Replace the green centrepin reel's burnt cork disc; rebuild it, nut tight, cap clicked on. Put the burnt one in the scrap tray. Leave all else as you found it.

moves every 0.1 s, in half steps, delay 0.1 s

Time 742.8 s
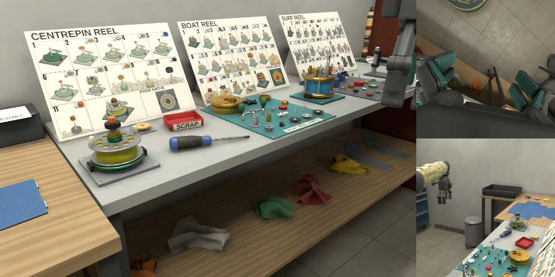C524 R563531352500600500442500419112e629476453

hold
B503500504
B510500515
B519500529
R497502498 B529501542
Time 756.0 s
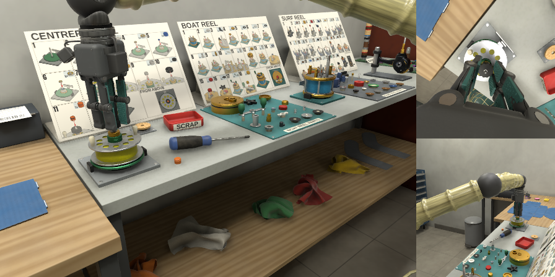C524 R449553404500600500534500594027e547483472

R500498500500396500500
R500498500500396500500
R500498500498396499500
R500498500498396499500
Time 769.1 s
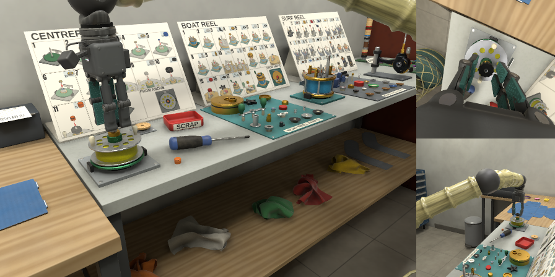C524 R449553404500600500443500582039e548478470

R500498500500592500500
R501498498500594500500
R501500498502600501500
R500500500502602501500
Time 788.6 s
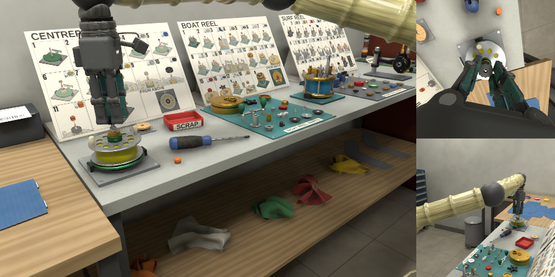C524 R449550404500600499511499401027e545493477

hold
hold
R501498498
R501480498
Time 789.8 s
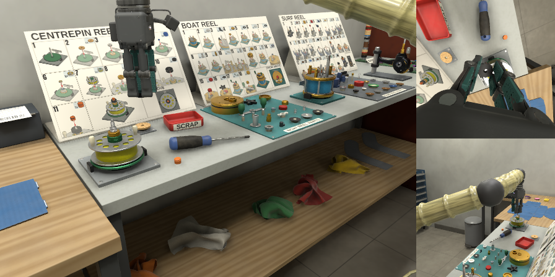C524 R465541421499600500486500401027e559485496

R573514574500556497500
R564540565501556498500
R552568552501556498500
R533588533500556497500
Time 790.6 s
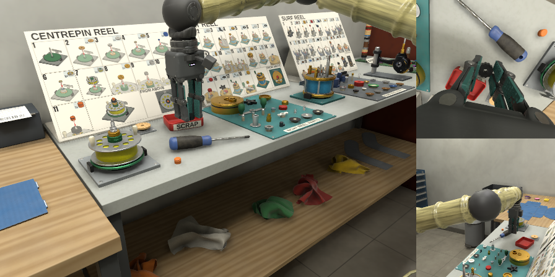C524 R485565442500600500420500440027e576491518

R500536500
R501522498
R501514498
hold
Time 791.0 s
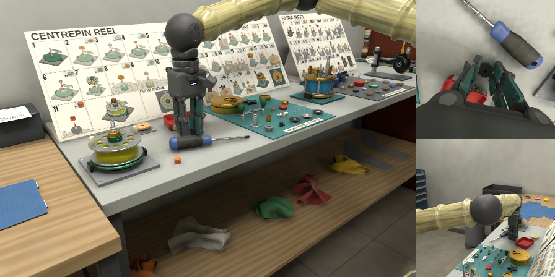C524 R485575442500600500420500440027e575494518

hold
hold
R498500499500500500518
hold
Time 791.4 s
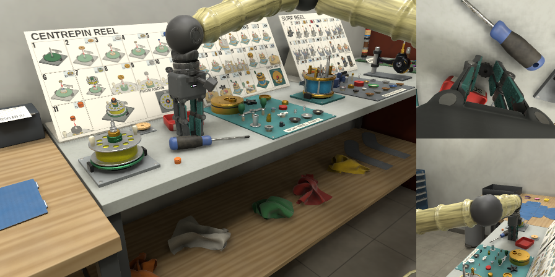C524 R485575442500600500420500440027e575494518

hold
hold
R500486500
R500462500
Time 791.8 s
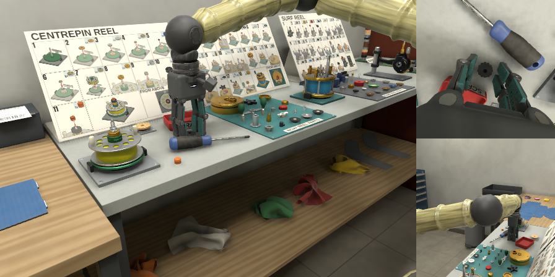C524 R485575442500600500420500440045e574495518

R500434497
R499408494e508472496
R489398485
R472400470
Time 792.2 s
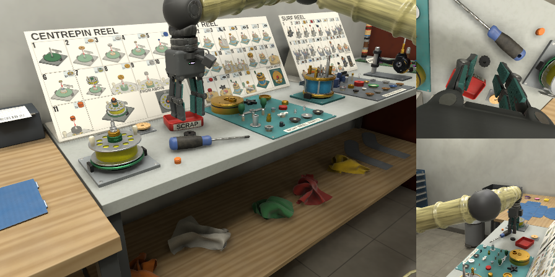C524 R484559441500600499420499440045e576490518

R452422451
R437452433
R427478423
R423492418
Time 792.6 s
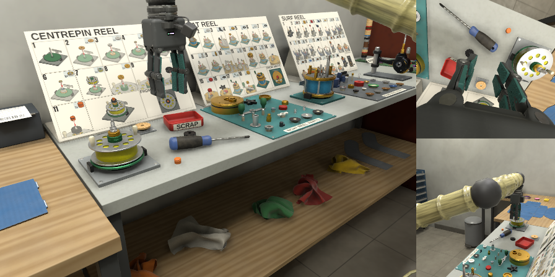C524 R473544429500600499420500440045e569482507

R423500418
R423506418
R429514424
R439528437
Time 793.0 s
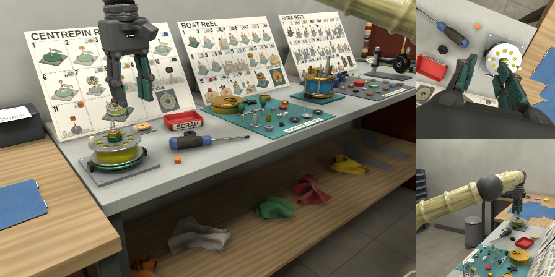C524 R456544412501600499420500440045e554483486

R459544458
R481562482
R495562497
R502550501
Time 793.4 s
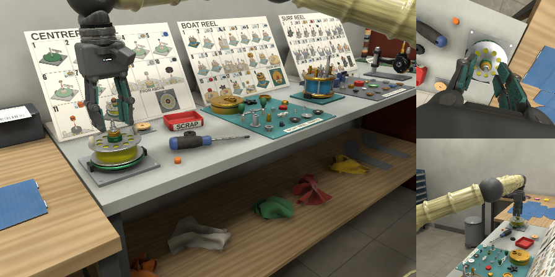C524 R449555404501600500420500440045e546488475

R503528500
hold
R500502500
hold
hold
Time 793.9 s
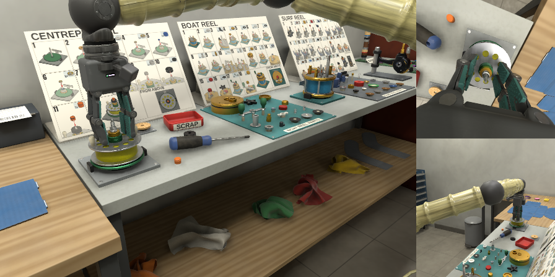C524 R449560404500600500420500440045e545491476

R500500500500500500460
R500500500500500500460
R500500500500500500461
hold
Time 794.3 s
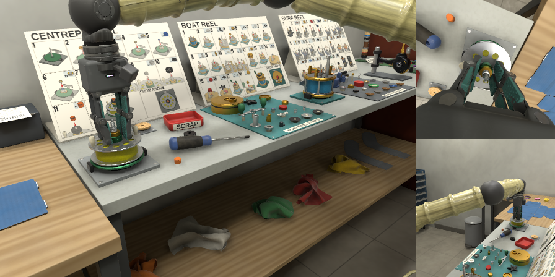C524 R449560404500600499420500440027e545491476

R501488498
R501466498
R500442500
R501424498
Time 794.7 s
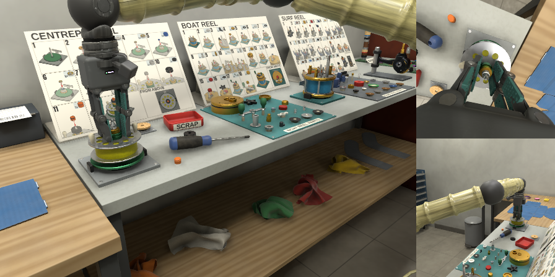C524 R449557404500600499420500440027e545490475

R503418500
R500420500
R490432510
R477450528
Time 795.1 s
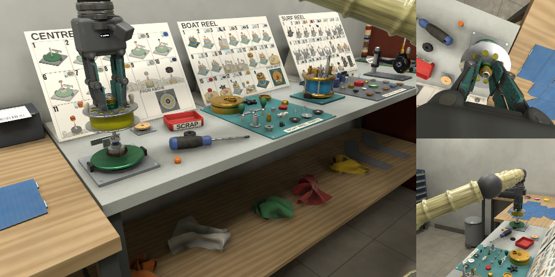C524 R449540404500600499420499440027e547483474

R460468550
R447482568
R439498575
R438514576
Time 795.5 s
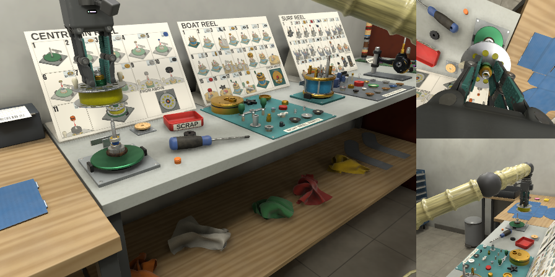C524 R441533415500600499420500440027e546483471

R444538568
R456564555
R471584538
R483594520
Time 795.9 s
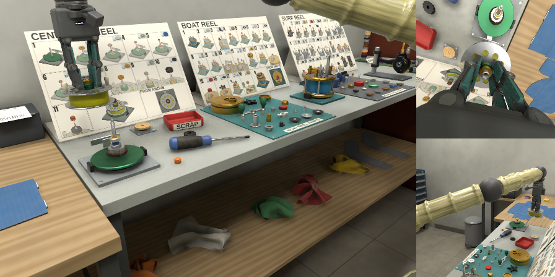C524 R429540429501600499420500440027e542491468

R493590507502500501500
R499576502
R500556500
R503540500
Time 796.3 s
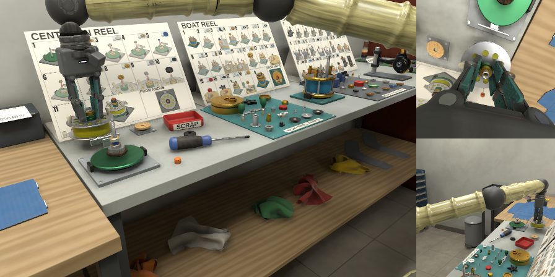C524 R426560432500600500420500440027e540500471

R501526498
R501516498
R500508500
hold
